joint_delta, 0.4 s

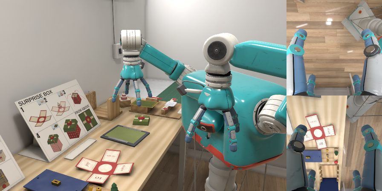R joints 121 42 -77 88 122 -97 -16, 414 -62 318, 0 0 -100, 0 100 0, 126, tips 0 -73 123, 72 0 123, 0 72 123, -72 0 123. L joints 140 91 -102 119 -51 98 -37, 323 312 326, 0 0 -100, 0 -100 0, 126, tips 0 73 123, 73 0 123, 0 -73 123, -73 0 123. Torso joints 369. Base. Camera 689 767 613, -34 -89 -31, -93 36 -1

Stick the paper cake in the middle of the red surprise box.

R493529502530501501510499t500506500i494500500m500494500r506500500 L500498500500501500502500
